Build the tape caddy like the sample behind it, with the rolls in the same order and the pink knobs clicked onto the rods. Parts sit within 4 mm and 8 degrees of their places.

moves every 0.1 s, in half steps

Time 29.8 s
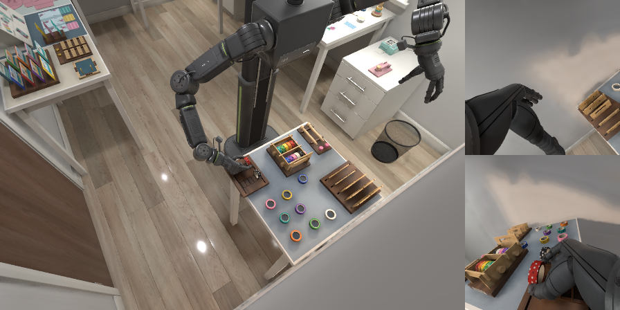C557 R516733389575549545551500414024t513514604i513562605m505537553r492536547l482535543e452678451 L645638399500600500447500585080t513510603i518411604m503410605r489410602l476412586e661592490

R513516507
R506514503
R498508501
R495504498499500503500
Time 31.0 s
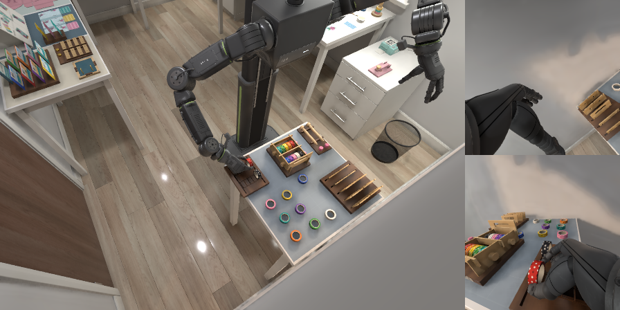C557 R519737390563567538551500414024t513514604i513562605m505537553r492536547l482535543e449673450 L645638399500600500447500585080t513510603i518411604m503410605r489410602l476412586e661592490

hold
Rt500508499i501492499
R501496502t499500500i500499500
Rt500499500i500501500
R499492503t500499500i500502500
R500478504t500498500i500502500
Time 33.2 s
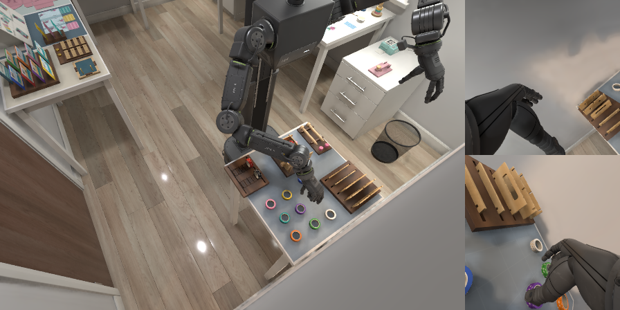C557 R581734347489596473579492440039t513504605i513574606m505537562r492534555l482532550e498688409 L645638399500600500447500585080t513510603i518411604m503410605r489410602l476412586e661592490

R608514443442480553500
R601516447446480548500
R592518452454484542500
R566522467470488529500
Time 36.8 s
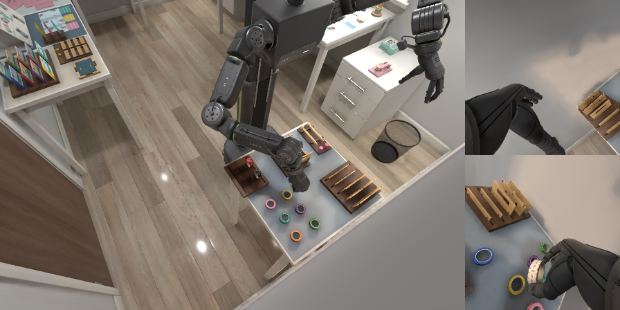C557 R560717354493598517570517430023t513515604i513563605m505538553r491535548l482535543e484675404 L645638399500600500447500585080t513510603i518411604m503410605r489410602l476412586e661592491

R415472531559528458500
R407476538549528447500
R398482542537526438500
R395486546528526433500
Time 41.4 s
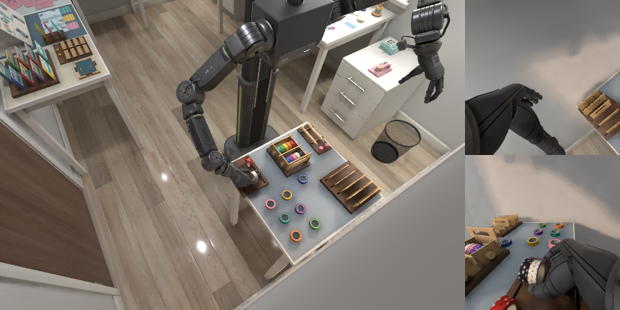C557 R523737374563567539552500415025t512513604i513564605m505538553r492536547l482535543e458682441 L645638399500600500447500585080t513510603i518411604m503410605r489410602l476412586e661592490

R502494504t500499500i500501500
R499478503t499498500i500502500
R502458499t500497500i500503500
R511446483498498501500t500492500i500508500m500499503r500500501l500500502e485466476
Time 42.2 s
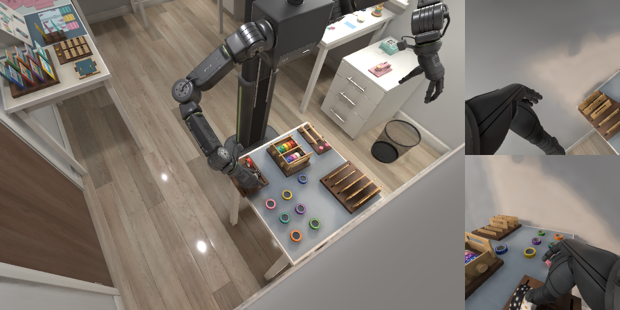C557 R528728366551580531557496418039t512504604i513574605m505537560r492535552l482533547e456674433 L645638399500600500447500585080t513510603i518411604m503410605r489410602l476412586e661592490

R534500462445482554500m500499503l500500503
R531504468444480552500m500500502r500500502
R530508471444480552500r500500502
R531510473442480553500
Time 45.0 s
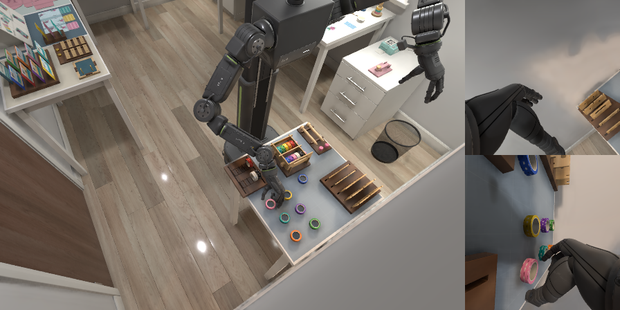C557 R540740346467574442587500451039t512504604i513574605m505537562r492534555l482533550e475690425 L645638399500600500447500585080t513510603i518411604m503410605r489410602l476412586e661592490

R501514502t500503500i500497500
R501526502t500509500i500491500
R501526502t500512500i500487500
Rt500511500i500493500
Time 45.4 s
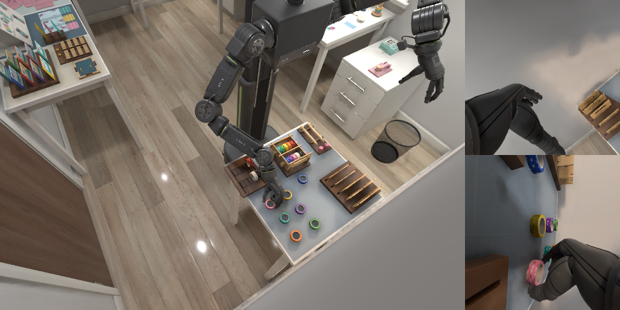C557 R540744346467574442587500451025t512513604i512565605m505537562r492534555l482533550e476691426 L645638399500600500447500585080t513510603i518411604m503410605r489410602l476412586e661592490

Rt501503500i501496500
Rt501507499i501491499m500500498r500500498l500500498
R499500503t502512498i502485497m500500497
R499498503502500499500r500500497l501500498
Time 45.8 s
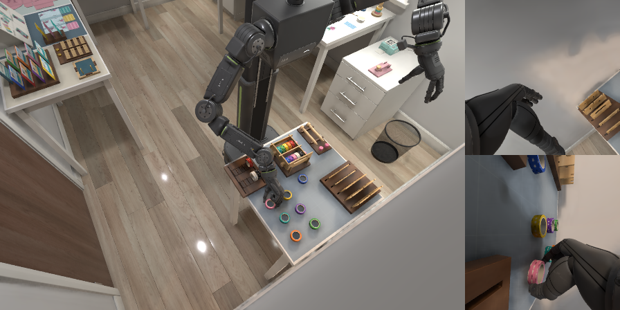C557 R540744346467574442587500451023t512514604i513563605m505537560r492534553l482533548e476692426 L645638399500600500447500585080t513510603i518411604m503410605r489410602l476412586e661592490

R496484505506502495500t502516497i502484497m500500497l501501498
R492470506513504486500i501485497r500500498
R483462511526508473500m500500497r500500498l500500498
R475462517540512461500r500500498l500500498
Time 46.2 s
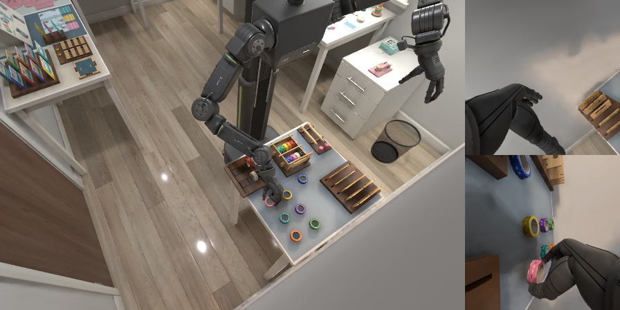C557 R539740347473582450585496448023t513514604i512563605m505537557r492533551l482534546e473688425 L645638399500600500447500585080t513510603i518411604m503410605r489410602l476412586e661592490

R467464524549514452500
R465468528554516447500m500500498r500500498l500500498
R461472529555516446500
R461476529555516446500
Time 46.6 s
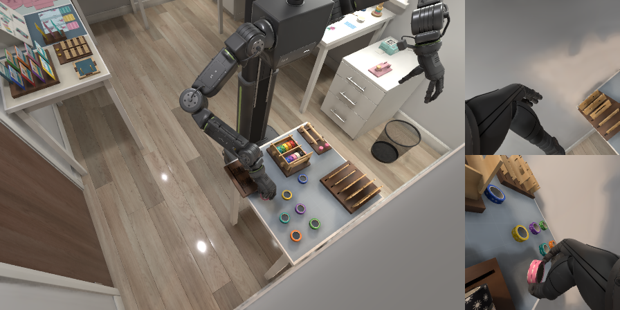C557 R534736353498598480578489439023t513514604i512563605m505537555r492533549l482534544e463676423 L645638399500600500447500585080t513510603i518411604m503410605r489410602l476412586e661592490

R459476530555516446500m500501498r500501499l500501499e458416488
R458478531555516446500e465432498
R456480528555518446500e473466514
R458482527553518445500
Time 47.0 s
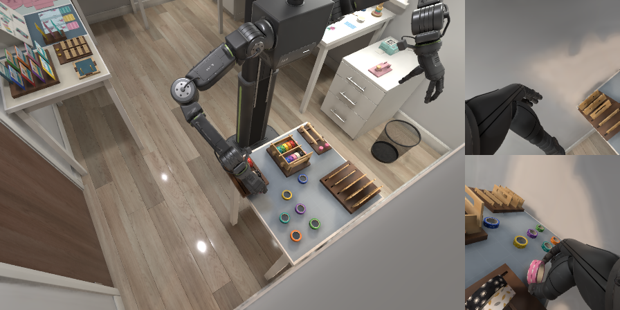C557 R528733359527596511568489428023t513514604i512563605m505538553r492534548l482535543e457663422 L645638399500600500447500585080t513510603i518411604m503410605r489410602l476412586e661592490

R459484530553518445500r499501499
R460486532554516444500
R460488535554516444500
R460492535554516444500
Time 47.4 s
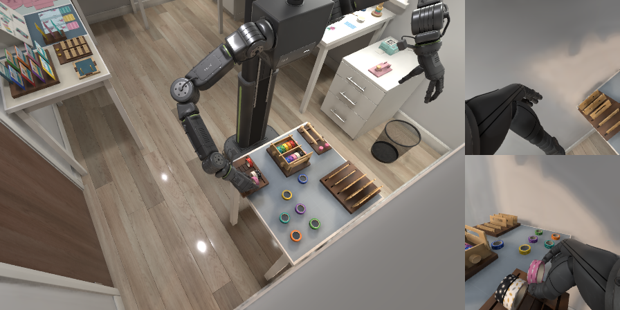C557 R522730365557575534557493418023t513514604i512563605m505538553r491535547l482535543e455670429 L645638399500600500447500585080t513510603i518411604m503410605r489410602l476412586e661592490

R462498536550514449500
R467502531544512454500
R477512525530508471500
R488518515
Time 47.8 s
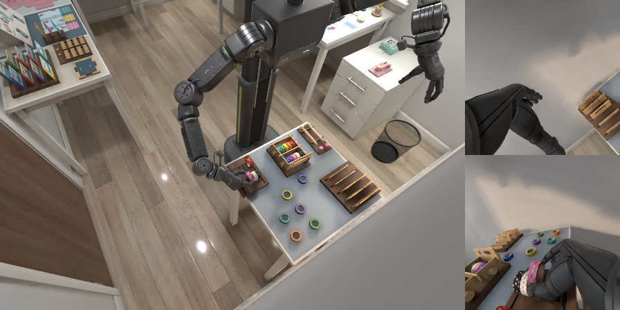C557 R517731370575550544551499414023t513514604i512563605m505538553r491535547l482535543e457678435 L645638399500600500447500585080t513510603i518411604m503410605r489410602l476412586e661592490

R496516509t500515497r500501500
R500508504502500499500
hold
hold
hold
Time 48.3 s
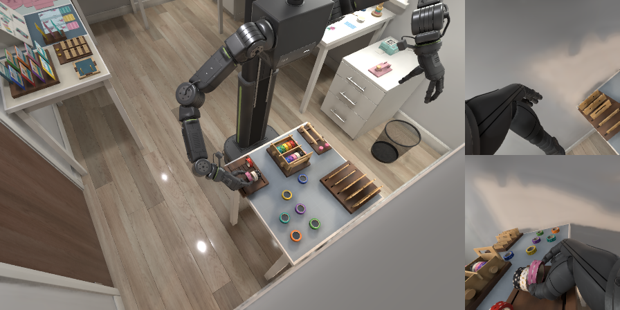C557 R517732370575548544551500414023t512514604i512563605m505538553r491536547l482535543e458680435 L645638399500600500447500585080t513510603i518411604m503410605r489410602l476412586e661592490

hold
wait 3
R505506504
R510514506e507506496
R510518506
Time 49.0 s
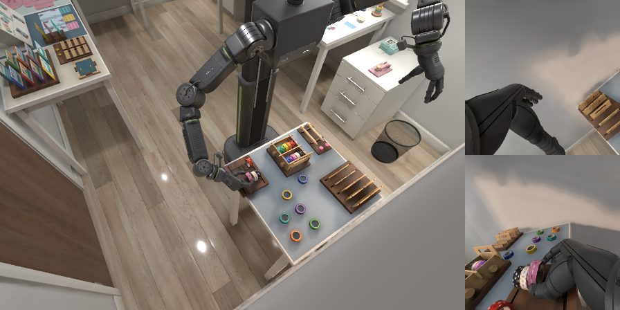C557 R518734370575548544551500414023t512514604i512563605m505538553r491536547l482535543e459680435 L645638399500600500447500585080t513510603i518411604m503410605r489410602l476412586e661592490

R505514504
R498508501
R496504500498500501500
R498502501492500511500
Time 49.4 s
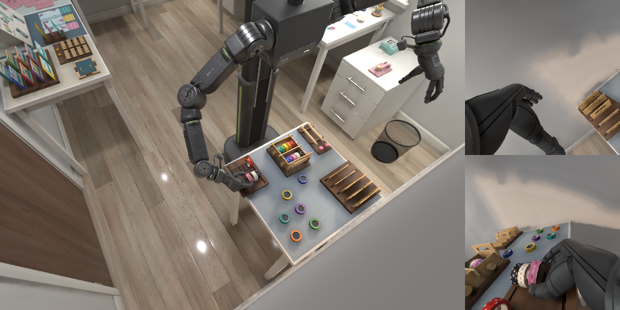C557 R517736370575549544551500414023t512514604i512563605m505538553r491536547l482535543e460681434 L645638399500600500447500585080t513510603i518411604m503410605r489410602l476412586e661592490

R505502504487500523500
R509502509482500530500
R511500508482500530500
R508500507486500521500
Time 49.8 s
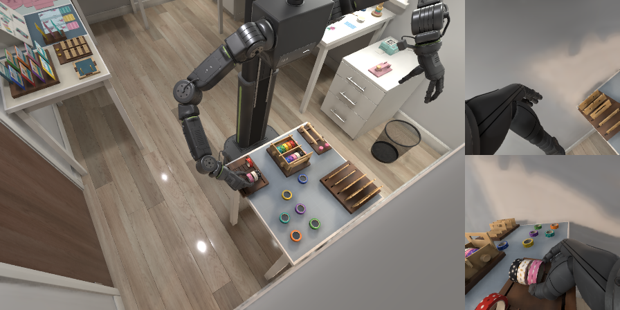C557 R518737371566564539551500414023t512514604i512563605m505538553r491536547l482535543e456677435 L645638399500600500447500585080t513510603i518411604m503410605r489410602l476412586e661592490

hold
hold
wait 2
Rt500508499i501492499
Rt499500500i500499500
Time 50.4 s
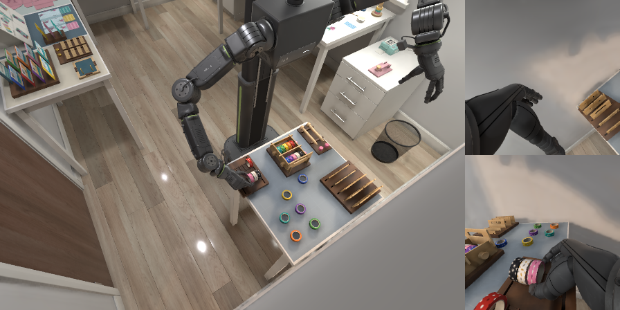C557 R519737371564567538551500414024t512514604i512563605m505538553r491536547l482535543e455675435 L645638399500600500447500585080t513510603i518411604m503410605r489410602l476412586e661592490

R499496503t500499500i500501500
R499492503t500499500i500502500
R499478503t500498500i500502500
R503460501t500497500i500502500e485466492
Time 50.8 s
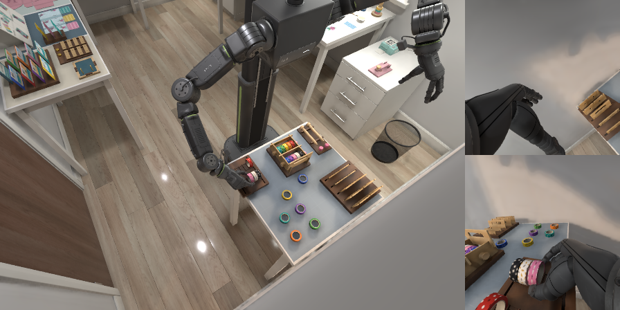C557 R518736371564567538551500414027t511512604i512566605m505538553r491536547l482535543e454674435 L645638399500600500447500585080t513510603i518411604m503410605r489410602l476412586e661592490

R519446492t501492500i500508500m500499503r500500501l500500502
R540442481499500503500i500508500m500498506r500498505l500499503
R570452466491498514500m500498506r500499504l500498505
R591466454480494526500m500500505
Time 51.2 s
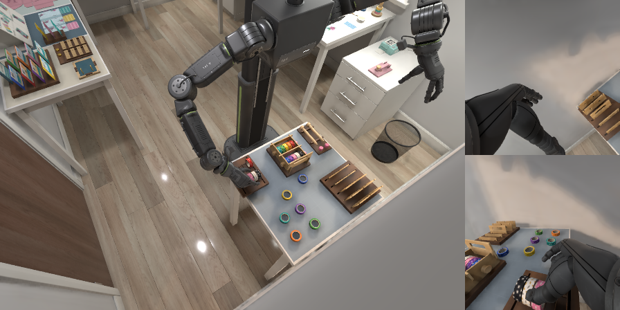C557 R524728368563569537551500414037t512505604i512573605m505536558r491534551l481533546e453667431 L645638399500600500447500585080t513510603i518411604m503410605r489410602l476412586e661592490

R598478453468492542500m500501504r500500502l500500502
R592486456459492551500l501500501
R583490461455492555500r500500502l501500501
R580494463450490556500r500500502l501500501
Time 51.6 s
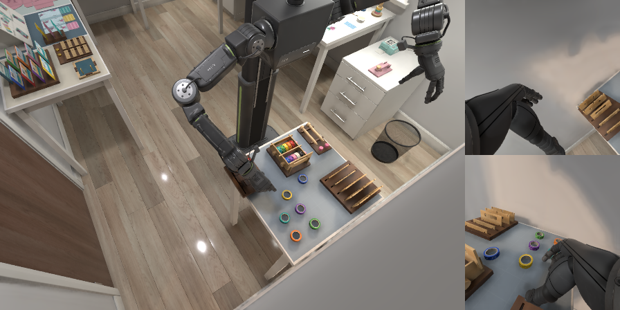C557 R539727360539589525556498417039t512504604i512574605m505537562r491534553l482533549e459662418 L645638399500600500447500585080t513510603i518411604m503410605r489410602l476412586e661592490

R578498464451490557500l500500501
R575502463449492558500l500500501
R574506464450494560500r500500501
R573510466450492560500
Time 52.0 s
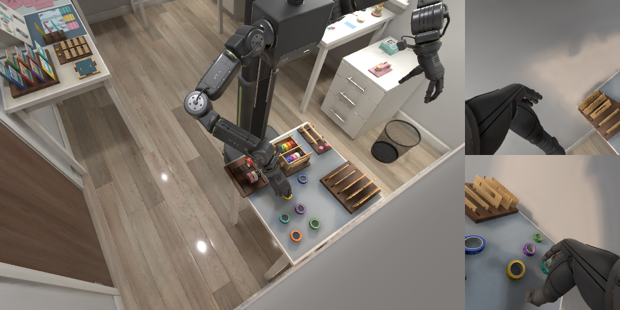C557 R551728353507600499562495422039t512504604i512574605m505537562r491534555l482533550e471672412 L645638399500600500447500585080t513510603i518411604m503410605r489410602l476412586e661592490

R572514469450492560500r500499501
R571518472450490560500
R569524473450490560500
R567530474454492558500
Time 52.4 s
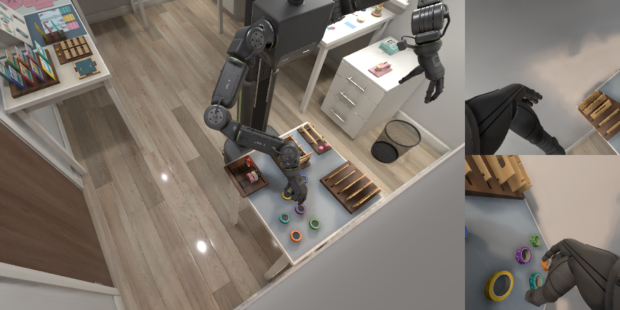C557 R562730346474592471568496426039t512504604i512574605m505537562r491533556l482533550e489682407 L645638399500600500447500585080t513510603i518411604m503410605r489410602l476412586e661592490

R562538476461492550500
R552544479469494541500
R535546489480496526500
R516540496
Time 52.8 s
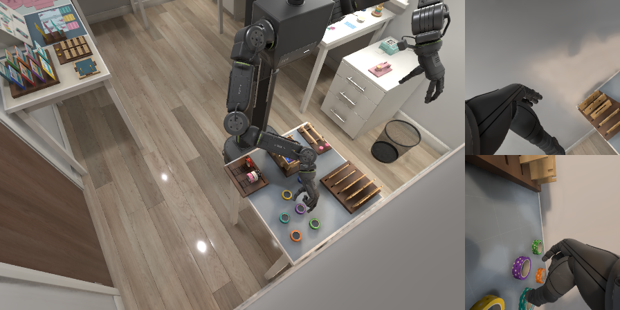C557 R571736341454576453571499429039t512504604i512574605m505537562r491533556l482533550e505688407 L645638399500600500447500585080t513510603i518411604m503410605r489410602l476412586e661592491

R503528501
hold
hold
hold
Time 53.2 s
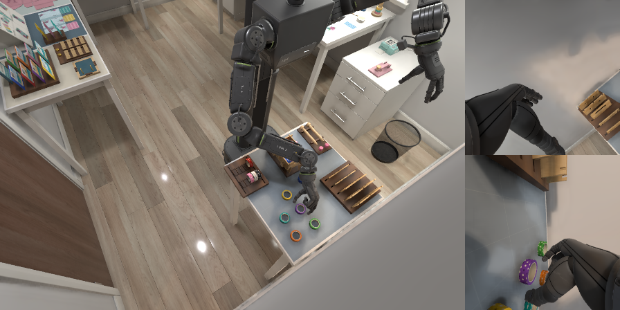C557 R571740341453574452571499430039t512504604i512574605m505537562r491533556l482533550e508689407 L645638399500600500447500585080t513510603i518411604m503410605r489410602l476412586e661592491

hold
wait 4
R499514503t500506500i500494500
R500528504t500511500i500489500
R500528504t500512500i500488500
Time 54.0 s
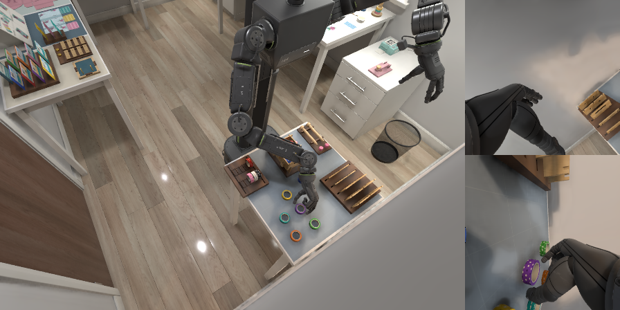C557 R571742341453574452571500429031t512509604i512568605m505537562r491533556l482533550e508690408 L645638399500600500447500585080t513510603i518411604m503410605r489410602l476412586e661592491

Rt500509500i500495500
Rt501498500
Rt501502500i501493499r500500499
Rt502509499i502487498m500500497r500500497l501500498
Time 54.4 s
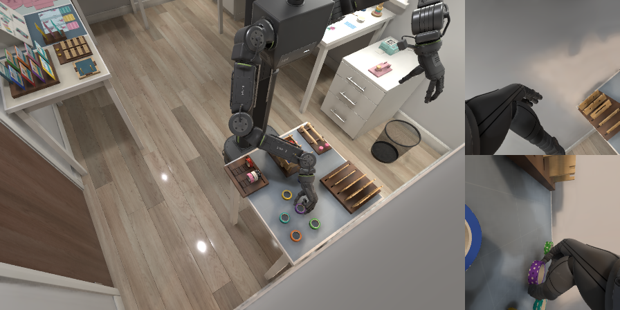C557 R571744341453574452571500430025t512512605i512564605m505537562r491533555l482533550e509691409 L645638399500600500447500585080t513510603i518411604m503410605r489410602l476412586e661592491

R498496501502500499500t501514498i502485497
R493480504507502496500t502515497i502487497m500500497r500500497l501500498
R485462506515504494500t502517497i502485497m500500497l501500498
R471446509534510487500t501517497r500500498
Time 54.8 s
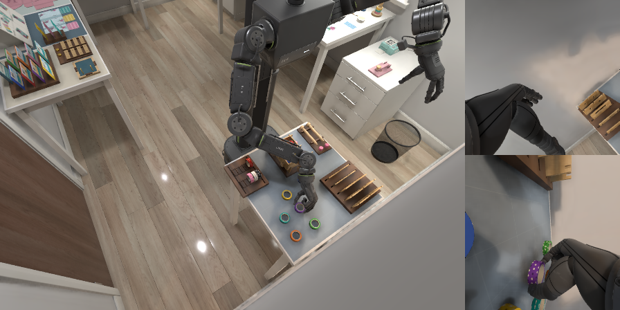C557 R570742342454577455570501429023t513513604i513562605m505537558r492533552l483533547e507690408 L645638399500600500447500585080t513510603i518411604m503410605r489410602l476412586e661592491

R456438514550516478500m500500497r500500498l500500498
R444434518563520474500t501516497r500500498l500500498
R437432522568520471500e440448475
R432434522570520470500m500500498r500501498l500501498e438434472
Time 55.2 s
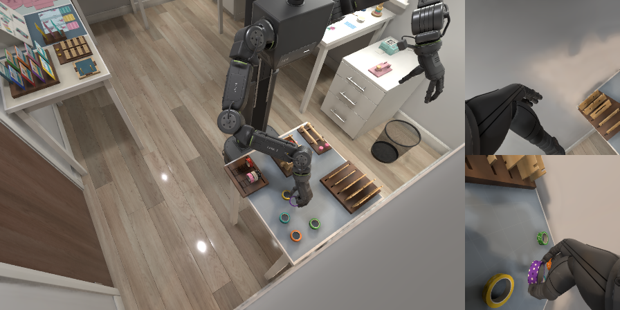C557 R562732345462592487564516425023t513514604i513562605m505537555r492533550l482533545e498683405 L645638399500600500447500585080t513510603i518411604m503410605r489410602l476412586e661592491

R429436524572520469500e437430474
R427440525572520469500e444440484
R425444526571520467500
R423446529564522462500m500501499r500501499l500501499
